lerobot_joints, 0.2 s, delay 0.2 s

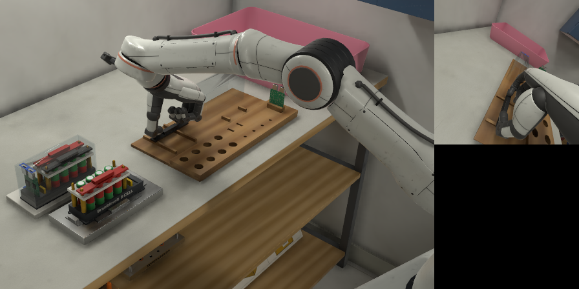R joints -22 55 53 -66 87 83, 816 150 805, 11 1 -99, 31 -95 2, 29, tips 23 31 157, 23 102 158, 9 61 105, -14 57 94, -30 55 84. Torso joints 393. Camera -343 787 1604, 70 -47 -54, -54 -84 4
{"j1.pos": -21.7, "j2.pos": 55.4, "j3.pos": 52.8, "j4.pos": -65.9, "j5.pos": 87.0, "j6.pos": 82.7, "grip.pos": 21, "thumb_x.pos": 23.0, "thumb_y.pos": 31.1, "thumb_z.pos": 156.7, "index_x.pos": 22.9, "index_y.pos": 101.9, "index_z.pos": 157.7, "middle_x.pos": 9.2, "middle_y.pos": 61.5, "middle_z.pos": 105.1, "ring_x.pos": -14.2, "ring_y.pos": 57.2, "ring_z.pos": 93.6, "little_x.pos": -30.1, "little_y.pos": 55.1, "little_z.pos": 84.5, "t1.pos": 392.9}

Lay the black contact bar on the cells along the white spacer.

{"j1.pos": -21.7, "j2.pos": 55.4, "j3.pos": 53.1, "j4.pos": -65.8, "j5.pos": 86.6, "j6.pos": 83.1, "grip.pos": 17, "thumb_x.pos": 24.0, "thumb_y.pos": 36.1, "thumb_z.pos": 154.7, "index_x.pos": 23.9, "index_y.pos": 96.9, "index_z.pos": 156.7, "middle_x.pos": 9.2, "middle_y.pos": 61.5, "middle_z.pos": 105.3, "ring_x.pos": -14.2, "ring_y.pos": 57.3, "ring_z.pos": 93.6, "little_x.pos": -29.8, "little_y.pos": 55.2, "little_z.pos": 83.9, "t1.pos": 392.9}
